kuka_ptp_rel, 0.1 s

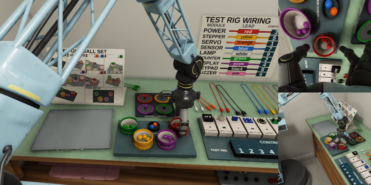R joints 20 52 -15 95 20 35 -50, 668 -364 75, 0 -1 -100, 100 7 0, 100, tips 0 -62 176, 30 124 158, 0 61 178, -30 124 157. Torso joints 590. Camera -47 -240 679, 84 7 -54, 9 -100 1

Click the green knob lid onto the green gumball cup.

PTP_REL {A1 -0.55, A2 -0.22, A3 -0.26, A4 -0.76, A5 -0.20, A6 1.04, A7 0.69}
GRIP(81.7)
SET_thumb({thumb_x 0.0, thumb_y 2.5, thumb_z 0.0})
SET_middle({middle_x 0.0, middle_y -3.4, middle_z 0.0})
